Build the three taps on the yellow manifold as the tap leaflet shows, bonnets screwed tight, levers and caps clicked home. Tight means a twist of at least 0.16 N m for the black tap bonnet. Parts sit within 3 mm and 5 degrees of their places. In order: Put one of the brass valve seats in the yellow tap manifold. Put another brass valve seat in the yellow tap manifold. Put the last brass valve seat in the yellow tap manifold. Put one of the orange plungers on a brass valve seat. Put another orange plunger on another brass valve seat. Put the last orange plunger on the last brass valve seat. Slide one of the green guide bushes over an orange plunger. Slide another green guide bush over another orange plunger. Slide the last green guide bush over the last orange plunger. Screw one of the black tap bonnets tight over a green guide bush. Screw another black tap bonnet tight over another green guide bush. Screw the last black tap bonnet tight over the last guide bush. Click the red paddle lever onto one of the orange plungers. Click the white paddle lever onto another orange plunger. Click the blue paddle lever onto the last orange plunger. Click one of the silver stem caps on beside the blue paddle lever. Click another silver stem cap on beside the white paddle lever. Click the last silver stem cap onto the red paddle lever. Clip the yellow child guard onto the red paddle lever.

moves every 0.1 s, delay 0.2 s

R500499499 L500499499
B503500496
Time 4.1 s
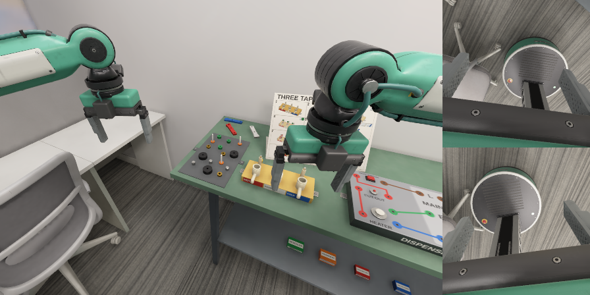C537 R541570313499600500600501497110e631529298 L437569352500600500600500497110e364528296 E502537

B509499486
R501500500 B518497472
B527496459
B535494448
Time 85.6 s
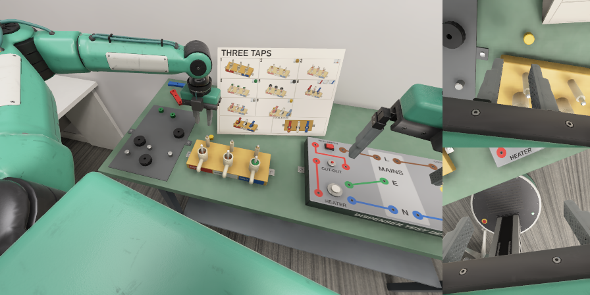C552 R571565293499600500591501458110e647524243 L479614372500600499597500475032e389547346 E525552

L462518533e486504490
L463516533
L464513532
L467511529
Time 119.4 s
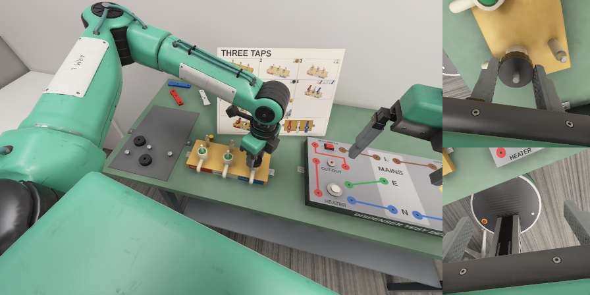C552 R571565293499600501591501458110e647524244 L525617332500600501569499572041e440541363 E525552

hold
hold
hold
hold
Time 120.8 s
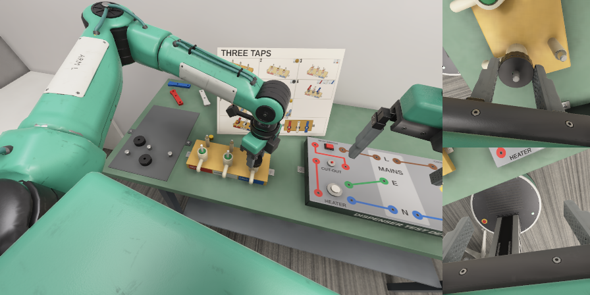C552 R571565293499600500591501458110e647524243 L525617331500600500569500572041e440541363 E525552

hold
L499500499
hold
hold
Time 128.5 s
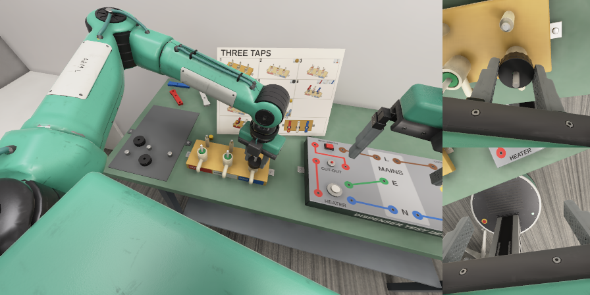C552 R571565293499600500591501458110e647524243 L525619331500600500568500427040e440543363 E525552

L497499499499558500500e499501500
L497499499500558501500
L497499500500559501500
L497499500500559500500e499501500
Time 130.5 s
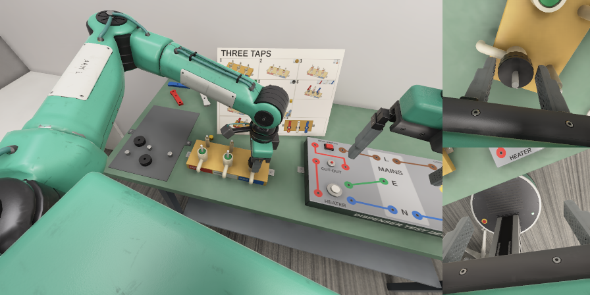C552 R571565293499600500591501458110e647524243 L525619331500600500504500600050e440544363 E525552

L499499499500447500500e499498500
L500499499500442500500
L500499499501442500500
L499499499501442500500
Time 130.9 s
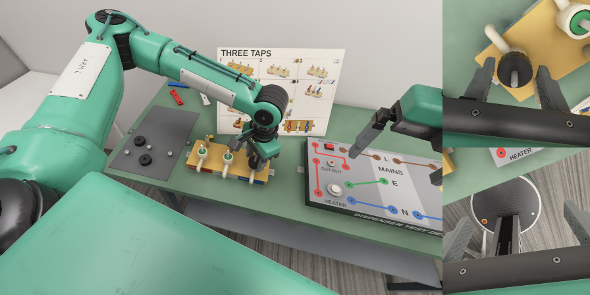C552 R571565293499600500591501458110e647524243 L525619331500600500437500578050e440544363 E525552

L499499499500442500500e500499500
L499500500500441500500
L500499500501441500500
L499499499500442500500e500501500
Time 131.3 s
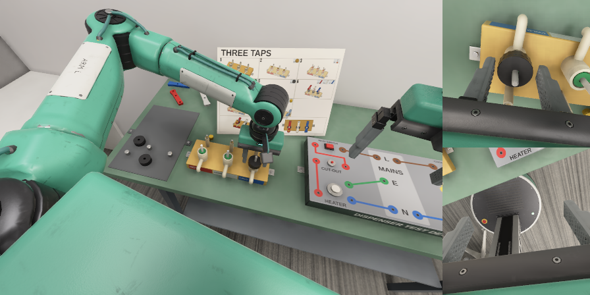C552 R571565293499600500591501458110e647524243 L525619331500600500400500503050e440544363 E525552

L499499499500442500500
L499500499500442500500e503499499
L500500499500441500500
L500499499500441500500
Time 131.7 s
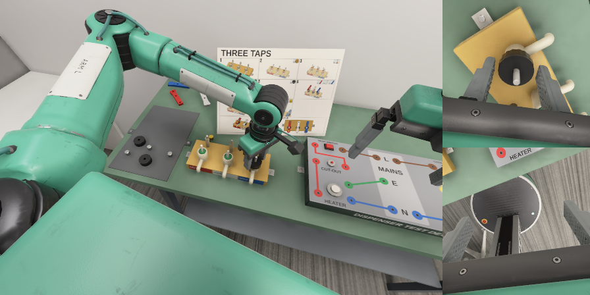C552 R571565293499600500591501458110e647524243 L525619331500600500433500426050e440544363 E525552

L499499499500442501500
L499499499500442501500e502498500
L499499500501442500500
L499499500501442500500
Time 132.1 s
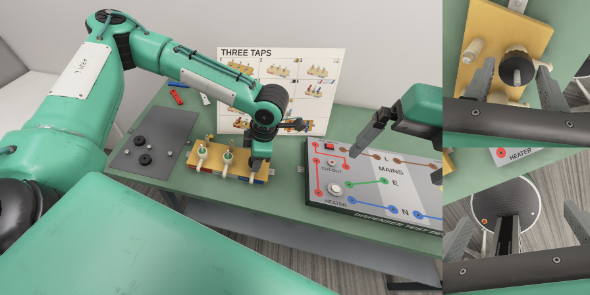C552 R571564293499600500591501458110e647524243 L525619331500600499514499401050e440543363 E525552

L499500499500442500500e500501500
L499499499500441500500
L500499499501441500500
L500499499501442500500e502500500
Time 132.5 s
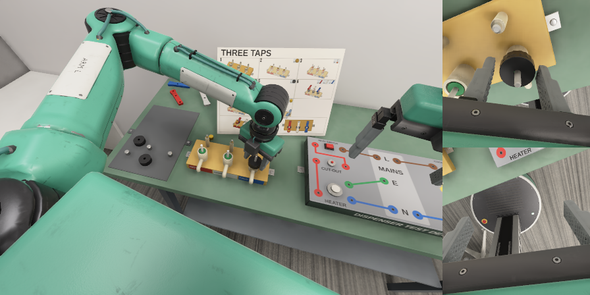C552 R571565293499600500591501458110e647524243 L525619331500600500584500447050e440543363 E525552

L499500499500442500500
L499499500500441500500e499499500
L499499500500443500500
L499499499501452500500
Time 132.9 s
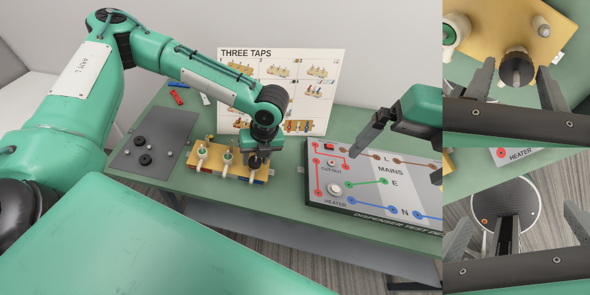C552 R571565293499600500591501458110e647524243 L525619331500600500595500530050e440543363 E525552

L499500499501464500500
L500499499500480500500
hold
hold
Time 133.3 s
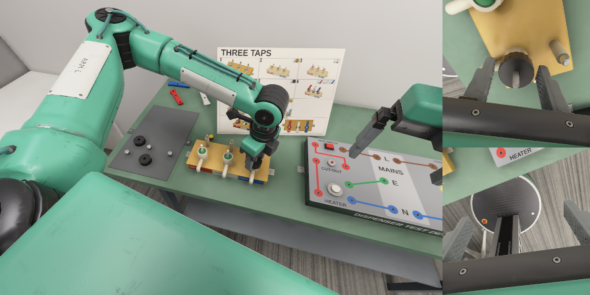C552 R571565293499600500591501458110e647524243 L525619331500600500566500575050e440543363 E525552

L499500499
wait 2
L499499500500513500487e500497500
L499499500500528500500
L499499499500543499500
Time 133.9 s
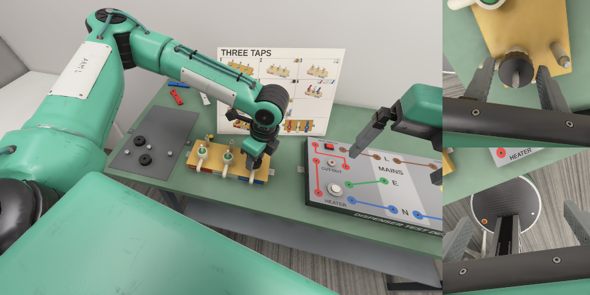C552 R571565293499600500591501458110e647524243 L525619331500600500568501574050e440543363 E525552

L499499499500553499500e499501500
L499499499500557500500
L499499498500558500495
L499499498500559500500e501499500
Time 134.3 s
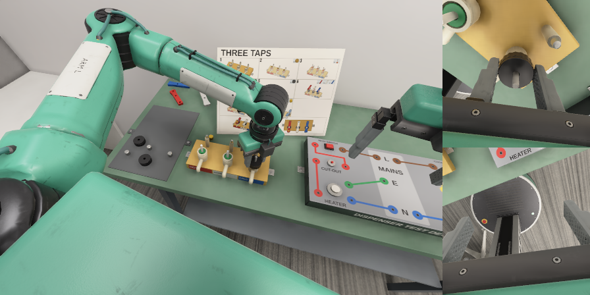C552 R571565293499600500591501458110e647524243 L525619331500600500599500516041e440543363 E525552

L498499498499559500500
L498499498499559500500
L498499499499559500500e500500500
L497499499499558500500
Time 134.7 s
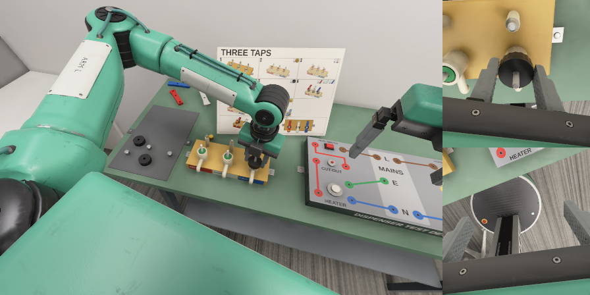C552 R571564293499600500591501458110e647524243 L525619331500600500576500435041e440543363 E525552

L497499499499558500500
L497499499499559500500e499501500
L497499500499559500500
L497499500500558500500
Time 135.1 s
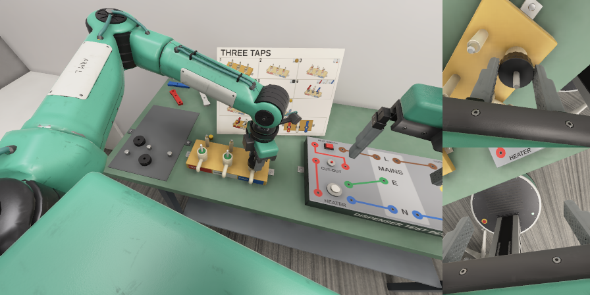C552 R571565293499600500591501458110e647524244 L525619331500600500499500400041e440544363 E525552

L497499500500558501500e501499500
L497499500500558501500
L497499501500559500500
L498499501500558500500e500500500
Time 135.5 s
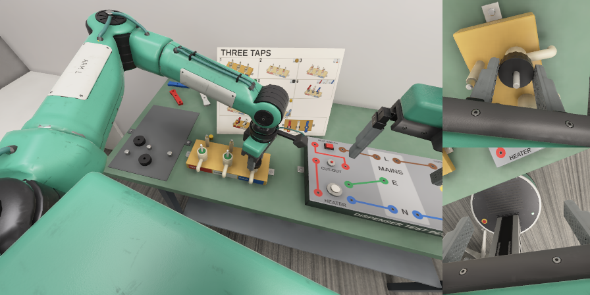C552 R571565293499600500591501458110e647524244 L525619331500600500423500436041e440544363 E525552

L498499501500558500500
L498499501500559500500
L498499501500558500500e500500500
L499499501501558500500
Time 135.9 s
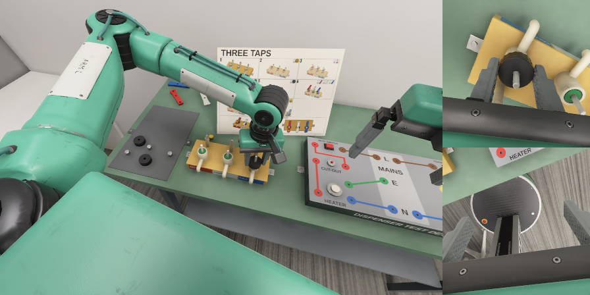C552 R571565293499600501591501458110e647524244 L525619331500600499402500518041e440545363 E525552

L499499501501559500500e501498500
L499499501500559500500
L499499501500557500500e500500500
L499499500500547499500
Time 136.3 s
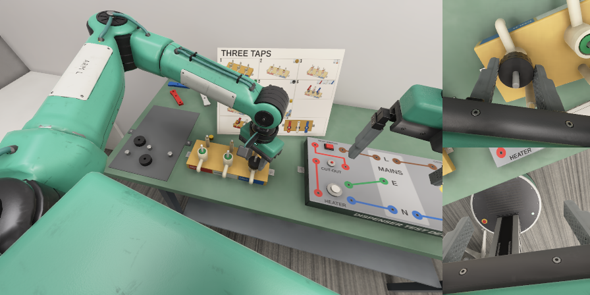C552 R571565293499600500591501458110e647524244 L525619331500600500450500587041e440544363 E525552

L500499500500533499510
L500499500500507500500
L499499499500481500500e500499500
L499499499500460500500
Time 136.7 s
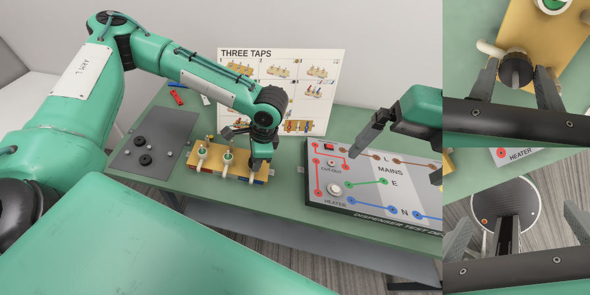C552 R571565293499600500591501458110e647524243 L525620331500600500507500600051e440545363 E525552

L499499499500448500500
L499499499500443500500e500499500
L499499500500442500500
L500499499501442500500
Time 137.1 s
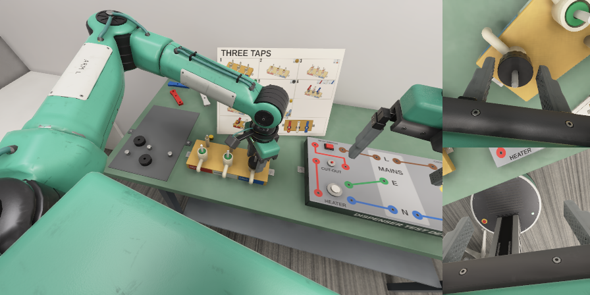C552 R571565293499600500591501458110e647524243 L525619331500600500448500585051e440544363 E525552

L500500499501443500500e502499500
L499499499500443500500
L499499499500443500500
L499500499500443500500
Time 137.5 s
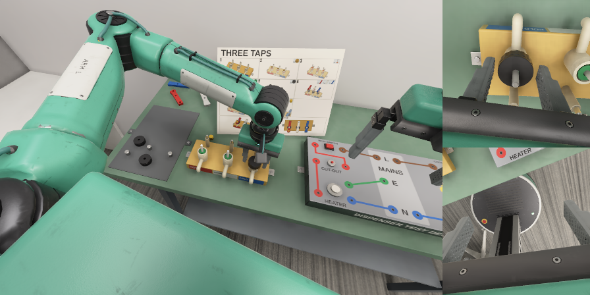C552 R571565293499600500591501458110e647524243 L525619331500600500401500516051e440544363 E525552

L499500499500443500500e503499499
L499499500500443500500
L500498499501443500500
L499499499501443501500
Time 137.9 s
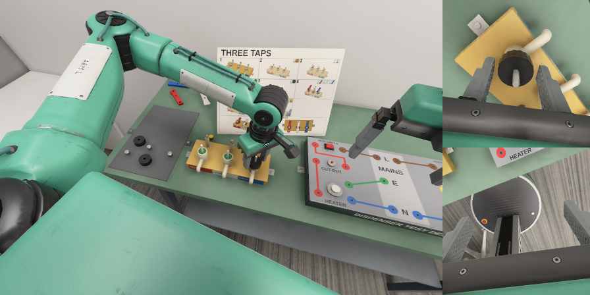C552 R571564293499600500591501458110e647524243 L525619331500600500422500437051e440543363 E525552

L499500499500442500500e501499500
L499500499500442500500
L499499499500442500500
L500499499500443500500e501501500
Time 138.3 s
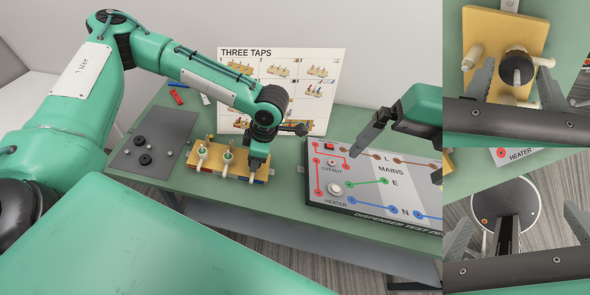C552 R571565293499600500591501458110e647524243 L525619331500600500497500400051e440543363 E525552

L500499500500445500500
L499499500500454500500
L499499499500467500485
L499499499500493500500
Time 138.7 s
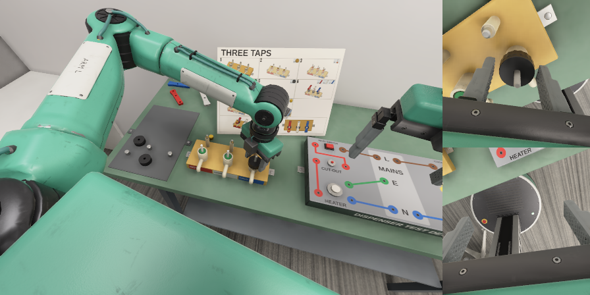C552 R571565293499600500591501458110e647524243 L525619331500600500571500429051e440544363 E525552

L498499500501518500500e500498500
L498499500500538500500
L499499500500550500493e501499500
L499499500500555500504
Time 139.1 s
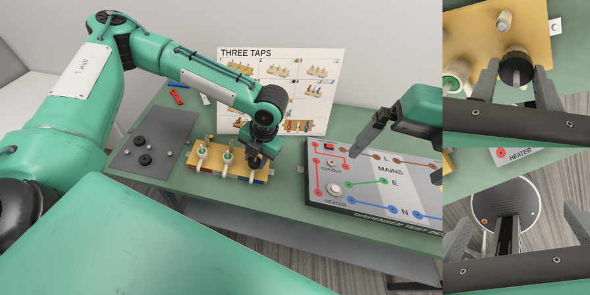C552 R571565293499600500591501458110e647524244 L525619331500600500570500429041e440544363 E525552

L499499500500556500500e501500500
L498499500500555500500
L498499500500555500500e500501500
L498499500500555500500
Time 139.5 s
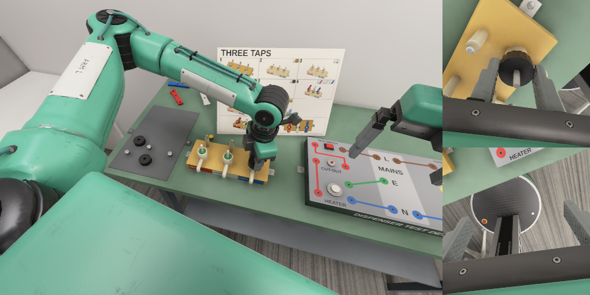C552 R571565293499600500591501458110e647524244 L525619331500600500498500400040e440544363 E525552

L498499500499555500500e499499500
L498499500499555500500
L498499500500555500500
L498499500500556500500e500501500
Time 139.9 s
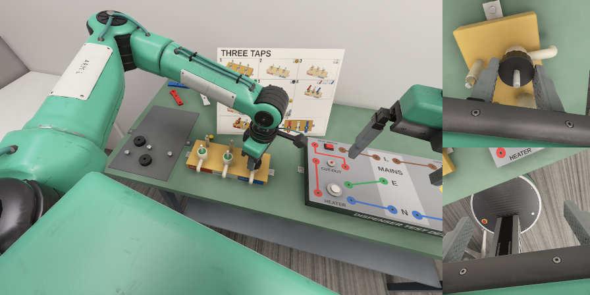C552 R571565293499600500591501458110e647524244 L525619331500600500426500433040e440544363 E525552

L498499500500556500500
L498499500500555500500e503498499
L498499500500555500500
L498499500500555500500
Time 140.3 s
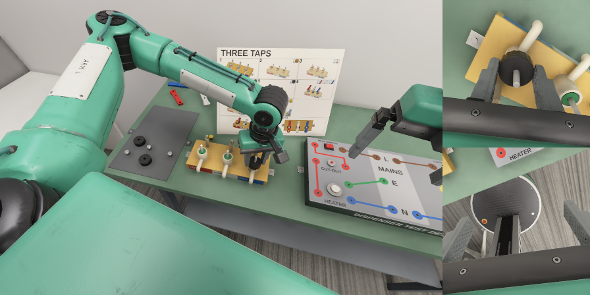C552 R571565293499600500591501458110e647524244 L525620331500600500400500508040e440544363 E525552

L498499500500553500500e500500500
L498499500500544500500
L498499500500534500500
L498499500500521500500
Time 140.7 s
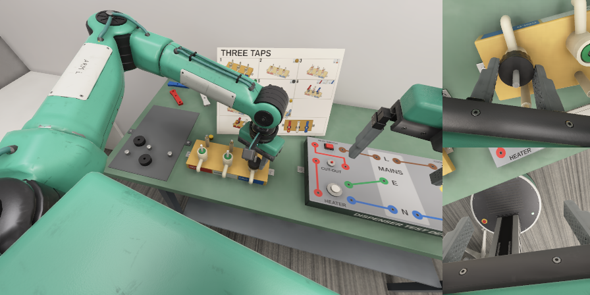C552 R571565293499600500591501458110e647524244 L525620331500600500435500576041e440544363 E525552

L498499500500509500490
hold
hold
hold
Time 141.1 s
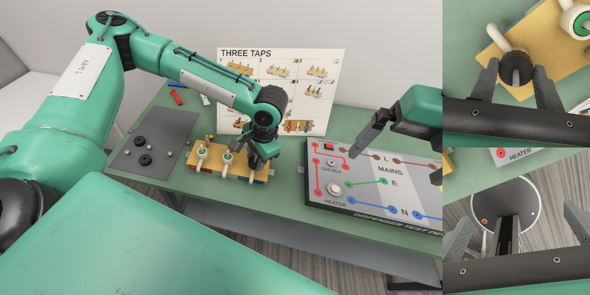C552 R571565293499600500591501458110e647524243 L525620331501600500454501589041e440545363 E525552

hold
L499499499500500500500
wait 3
L499499500500500500510
L499499500500500500509
hold
hold
L499497499
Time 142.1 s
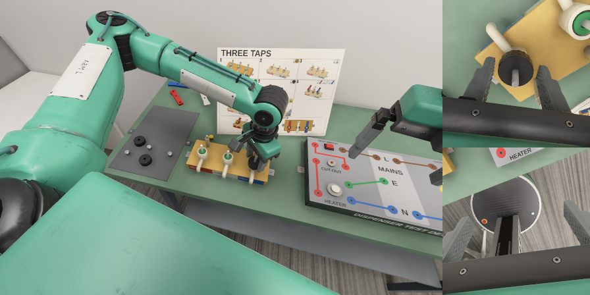C552 R571565293499600500591501458110e647524243 L525620331500600500454501589050e440545363 E525552

L499491499500501500500
L499484499
L499477499
L497475499500499501500
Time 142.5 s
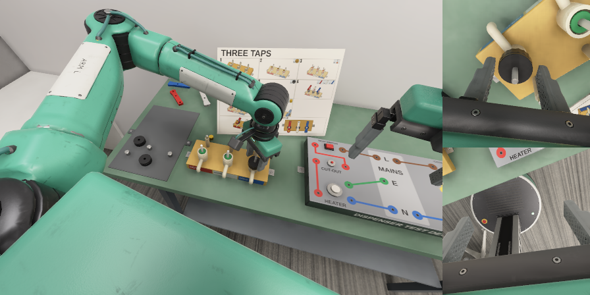C552 R571565293499600500591501458110e647524243 L525616331500600500455501589050e439543363 E525552

L493475500501495501500
L486478501500489500500
L476481502500480500500e474487495
L467485504500471500503
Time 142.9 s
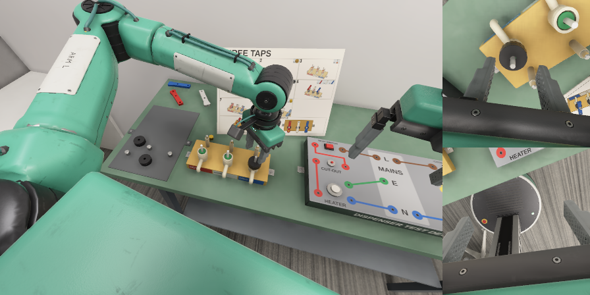C552 R571565293499600500591501458110e647524244 L522606332500600500447500585050e435538362 E525552

L458488504500465500500
L453492505500462500500
L451496505500460500500
L451500506500460501500e447503481
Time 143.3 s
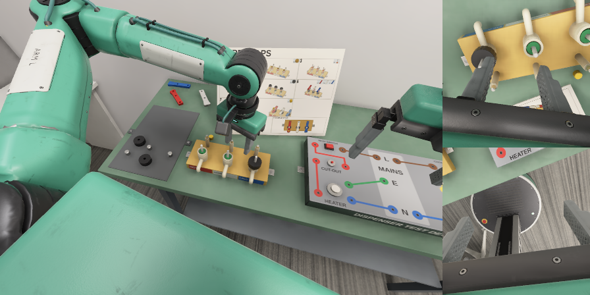C552 R571565293499600500591501458110e647524243 L505601334500600500414501550053e416535358 E525552

L452504506500461501500e449505478
L452508505500460501500e448511475
L451511505500460501500e449515471
L451515505500460501500e449517467
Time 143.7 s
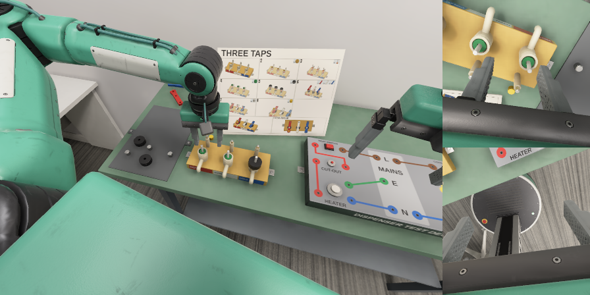C552 R571565293499600500591501458110e647524243 L485603336500600500400500493053e393538348 E525552

L452519505501461500500
L452522505500461500500
L453524505500461501500
L453526506500460501500
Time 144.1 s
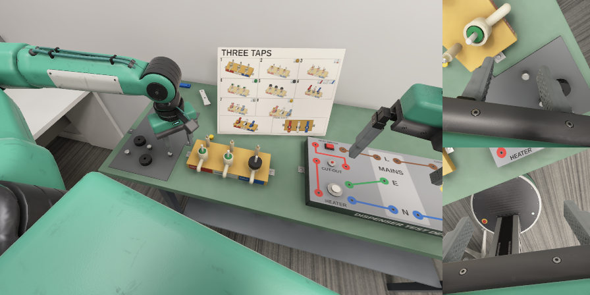C552 R571565293499600500591501458110e647524244 L464611339501600500422501438053e371547331 E525552

L453525505500461501500
L455523505500462501500
L461520504500466501500
L470516504501472500500
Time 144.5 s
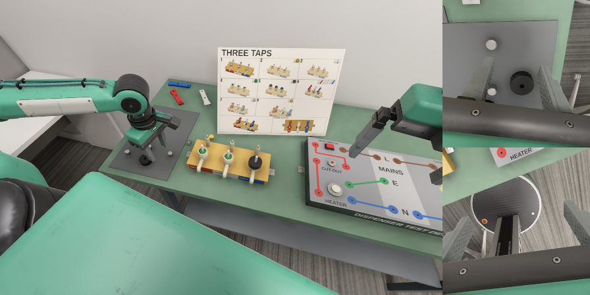C552 R571565294499600500591501458110e648524244 L443622342500600499469499405053e357555311 E525552

L480511502501481500500
L488505500500489501500
L495501500
hold
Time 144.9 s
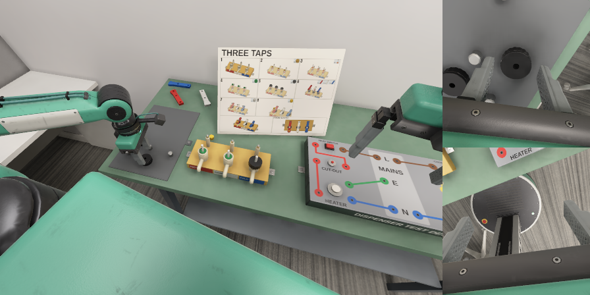C552 R571565294499600500591501458110e648524244 L433627343500600500500500400053e352557301 E525552

L501499499
hold
hold
hold
L502499498
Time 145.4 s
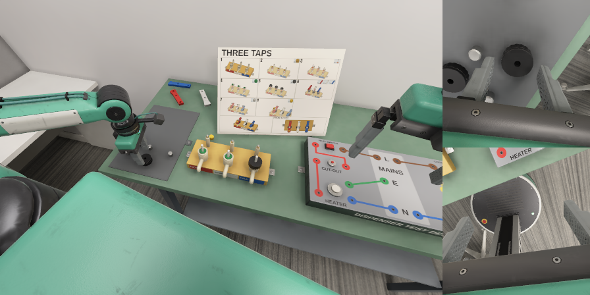C552 R571565294499600500591501458110e647524244 L433627343500600500500500400053e352557301 E525552

hold
hold
hold
L500503499
L499507499
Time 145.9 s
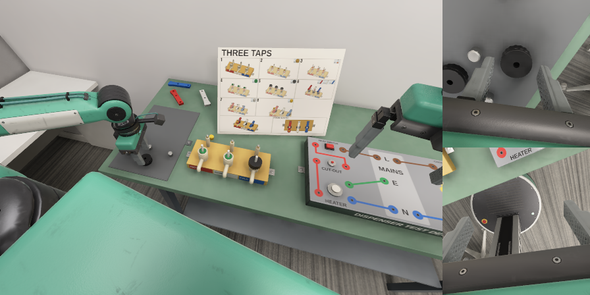C552 R571565294499600500591501458110e647524244 L433627343500600500500500400053e352557301 E525552

L500510498
L500510498
L500507499
L500504499
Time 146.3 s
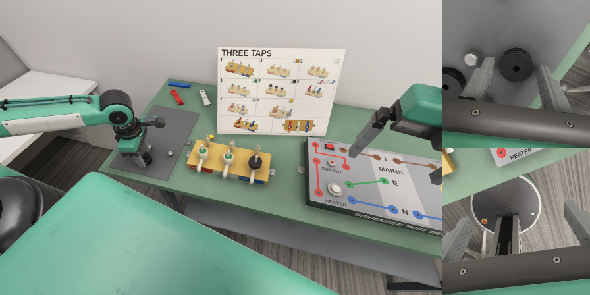C552 R571565294499600500591501458110e647524244 L433631343500600500500500400053e352557302 E525552

L500502498
hold
hold
L501499499500500500482
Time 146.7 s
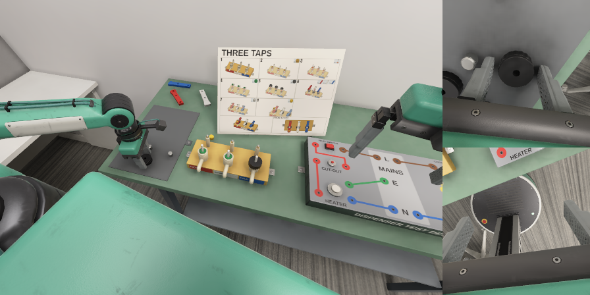C552 R571565294499600500591501458110e647524244 L433633343500600500500500400053e352557302 E525552

hold
hold
L500499499
hold
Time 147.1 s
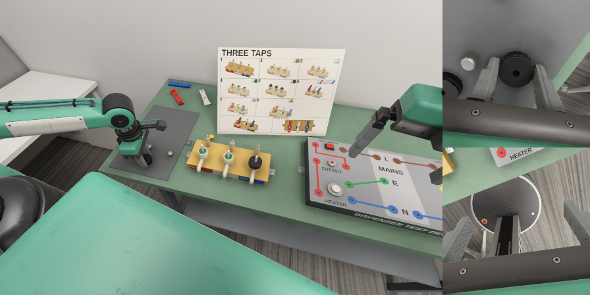C552 R571565294499600500591501458110e647524244 L433633343500600500500500400041e353557302 E525552

hold
L504494499500495500490
L510488498500489500500
L519481497500480500500
L528476496500471500500
L537473496500463500500
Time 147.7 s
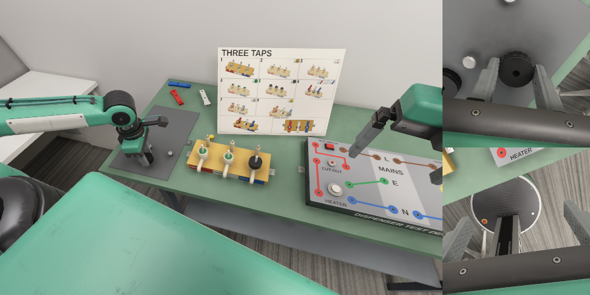C552 R571565294499600500591501458110e648524244 L438629342500600500517500401040e354556306 E525552

Re501501500 L543471495500459500500e527485545
L545470495500456501500
L544470495500456501500
L545472494500456500500
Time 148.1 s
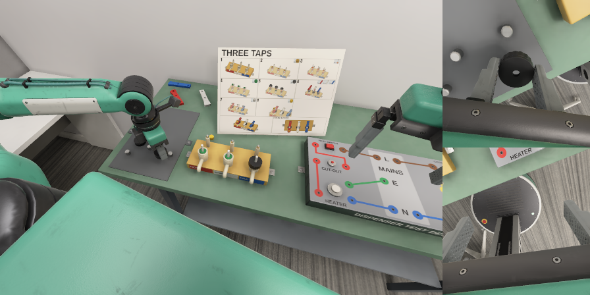C552 R571565294499600500591501458110e647524244 L455617341500600500569500428040e365551323 E525552

L545474494500455500500e542477540
L545478495500455500500e545477537
L545482495501455500500e546478533
L546487494501455500500
